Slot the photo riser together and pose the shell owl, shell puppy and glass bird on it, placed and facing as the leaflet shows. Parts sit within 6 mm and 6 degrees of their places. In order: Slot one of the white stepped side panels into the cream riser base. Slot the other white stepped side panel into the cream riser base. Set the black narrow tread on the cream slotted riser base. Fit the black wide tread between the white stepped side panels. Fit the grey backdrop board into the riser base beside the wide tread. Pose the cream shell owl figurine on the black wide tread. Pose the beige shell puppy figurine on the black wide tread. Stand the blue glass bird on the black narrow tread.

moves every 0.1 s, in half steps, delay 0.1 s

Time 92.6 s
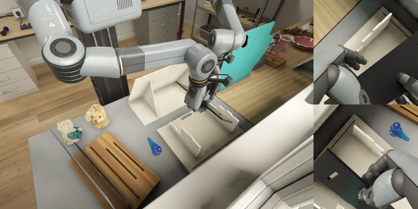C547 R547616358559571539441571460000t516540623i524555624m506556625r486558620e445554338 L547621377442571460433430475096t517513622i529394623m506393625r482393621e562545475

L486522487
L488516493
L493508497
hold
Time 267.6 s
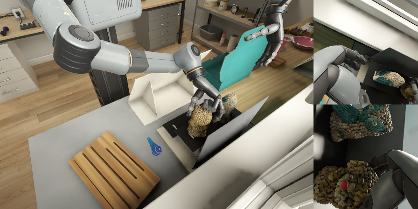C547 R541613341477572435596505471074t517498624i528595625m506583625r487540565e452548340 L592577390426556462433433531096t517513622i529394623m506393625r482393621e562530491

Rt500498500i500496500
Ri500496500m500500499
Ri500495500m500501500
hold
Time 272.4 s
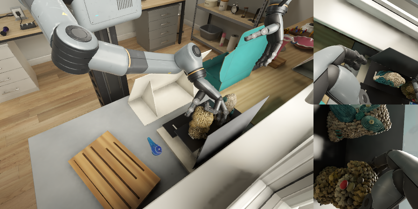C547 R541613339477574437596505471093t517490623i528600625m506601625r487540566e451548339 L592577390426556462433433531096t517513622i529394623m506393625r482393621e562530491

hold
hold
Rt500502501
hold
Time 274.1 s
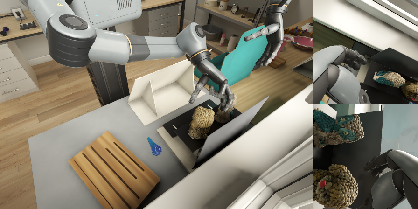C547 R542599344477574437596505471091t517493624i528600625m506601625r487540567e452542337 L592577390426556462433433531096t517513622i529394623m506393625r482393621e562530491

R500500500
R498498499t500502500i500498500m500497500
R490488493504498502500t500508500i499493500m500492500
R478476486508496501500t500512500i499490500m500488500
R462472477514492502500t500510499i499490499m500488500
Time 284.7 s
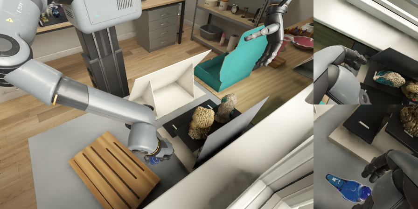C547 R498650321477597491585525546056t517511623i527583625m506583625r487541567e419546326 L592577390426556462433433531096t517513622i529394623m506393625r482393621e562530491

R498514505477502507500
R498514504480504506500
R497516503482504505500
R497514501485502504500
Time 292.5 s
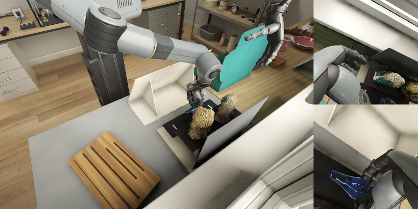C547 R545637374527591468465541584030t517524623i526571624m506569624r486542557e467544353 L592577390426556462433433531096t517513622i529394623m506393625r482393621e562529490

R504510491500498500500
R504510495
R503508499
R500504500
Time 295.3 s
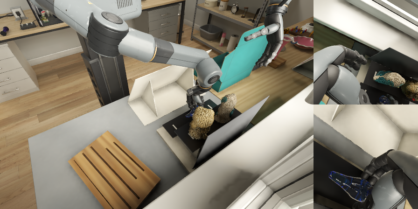C547 R546640373528591468464541584046t517516623i526578624m506578625r487540566e467546355 L592577390426556462433433531096t517513622i529394623m506393625r482393621e562529491

R490480502
R490476502
R488474501
R481456505
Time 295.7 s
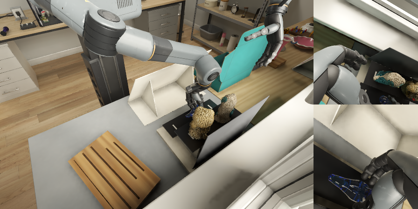C547 R544637373528591468464541584046t517516623i526578624m506578625r487540567e466544352 L592577390426556462433433531096t517513622i529394623m506393625r482393621e562529491

R472434505e478450455
R464418506501502498500e470438448
R459410504502504496500e461438446
R456406492505508493500e448440444
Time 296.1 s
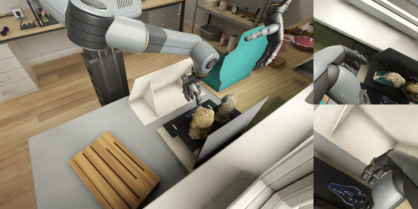C547 R539623375529590468465541584046t517516623i526578624m506578625r487540567e461534343 L592577390426556462433433531096t517513622i529394623m506393625r482393621e562529491

R456408476507514488500
R457420464510522482500
R460430456511526479500
R464442452512526477500
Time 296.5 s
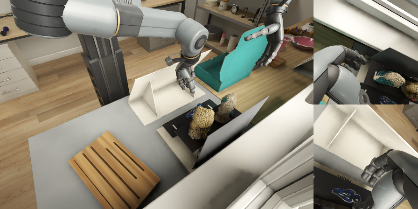C547 R529604371534589468478540589046t517516623i526578624m506578625r487540567e446522330 L592577390426556462433433531096t517513622i529394623m506393625r482393621e562529491

R469452451510526476500
R473460451510526478500e414480478
R477464448510526478500
R478468445510526476500
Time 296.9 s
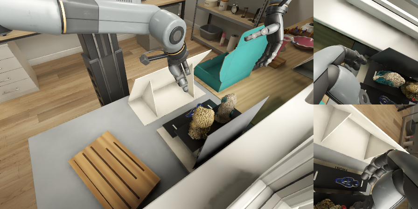C547 R522591359544584467506534594046t517516623i526578624m506578625r487540567e420516322 L592576390426556462433433531096t517513622i529394623m506393625r482393621e562528490

R479472443509524475500
R480476441506524476500
R482482437506526476500
R484488432507526475500
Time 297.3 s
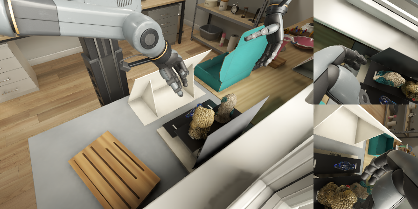C547 R517585346552577463529525592046t517516623i526578624m506578625r487540567e403517322 L592577390426556462433433531096t517513622i529394623m506393625r482393621e562529490

R487492429505526474500
R491500422502526475500
R493506416502524475500
R497512418501522472500
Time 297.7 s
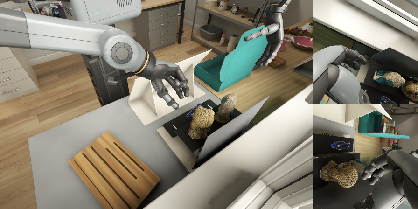C547 R515584329558567454551514585046t517516623i526578624m506578625r487540567e391521325 L592576390426556462433433531096t517513622i529394623m506393625r482393621e562528490

R498516420500522474500
R498516429501518478500
R499514436500516480500
R499512447499514482500
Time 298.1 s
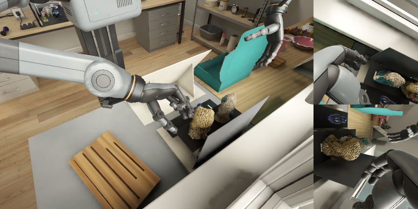C547 R514586314561558447563504577046t517516623i526578624m506578625r487540567e386530327 L592577390426556462433433531096t517513622i529394623m506393625r482393621e562528490

R499510458500512485500
R500504474
R500500491499502497500
hold
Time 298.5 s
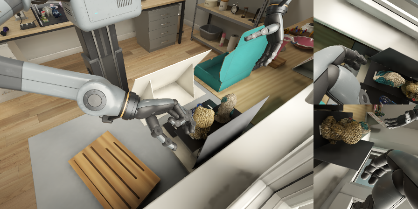C547 R514588304562552442570497572046t517516623i526578624m506578625r487540567e384540329 L592576390426556462433433531096t517513622i529394623m506393625r482393621e562528490

hold
hold
hold
hold
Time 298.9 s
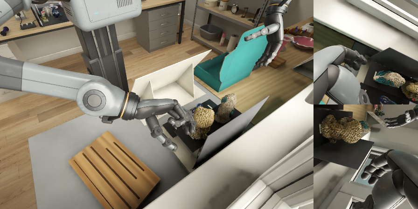C547 R514588304562552441570497572046t517516623i526578624m506578625r487540567e383540329 L592577390426556462433433531096t517513622i529394623m506393625r482393621e562528490

hold
hold
hold
hold
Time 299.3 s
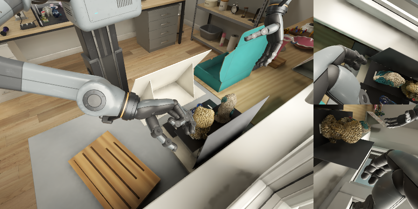C547 R514588304562552441570497572046t517516623i526578624m506578625r487540567e383540329 L592577390426556462433433531096t517513622i529394623m506393625r482393621e562528490

hold
hold
hold
hold
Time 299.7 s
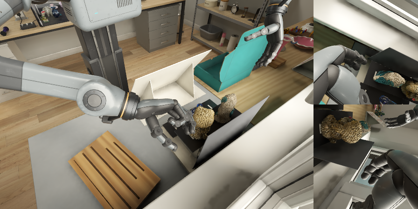C547 R514588304562552441570497572046t517516623i526578624m506578625r487540567e383540329 L592577390426556462433433531096t517513622i529394623m506393625r482393621e562528490

done
